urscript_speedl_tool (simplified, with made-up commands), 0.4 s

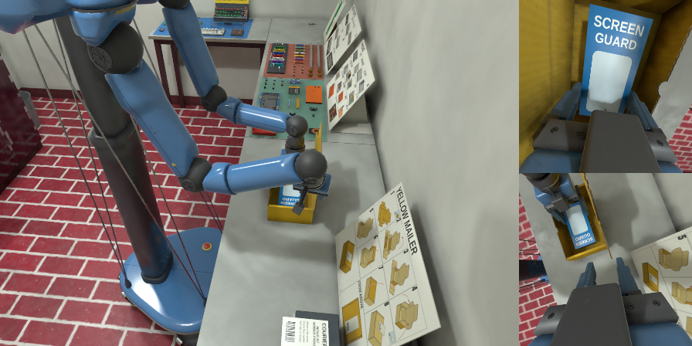R 151 755 764, 14 87 48, 96 0 -29, 40. L 117 922 991, -2 99 -14, -99 0 12, 84. Base. Camera 1773, 0 66 75, 100 0 0

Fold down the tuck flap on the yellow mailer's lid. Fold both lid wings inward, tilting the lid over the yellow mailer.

right: speedl(in_tool([0.000, 0.000, 0.000, 0.00, 0.00, 0.00]), a=5)
right: rq_move(147)
left: speedl(in_tool([-0.001, 0.000, 0.004, 0.00, 0.00, 0.00]), a=5)
left: rq_move(1)
set_base([0.000, 0.000, 0.000])
